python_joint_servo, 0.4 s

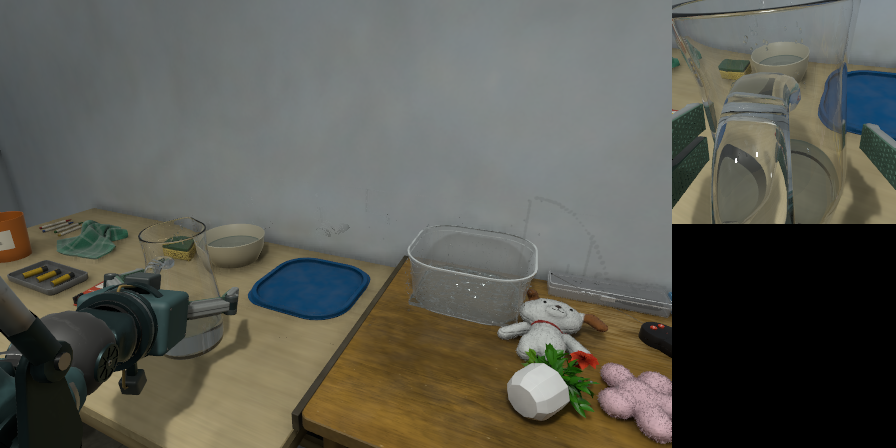R joints -24 21 161 8 19 -2, 734 325 957, 85 42 -33, 41 -90 -10, 151. Torso joints 74. Camera 326 -159 1297, 84 41 -36, 43 -90 -1
arm.servo_j([-0.414, 0.371, 2.816, 0.144, 0.337, -0.043])
arm.gripper.move(0.151)
torso.move(0.074)

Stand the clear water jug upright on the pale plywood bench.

arm.servo_j([-0.412, 0.316, 2.819, 0.148, 0.336, -0.047])
arm.gripper.move(0.164)
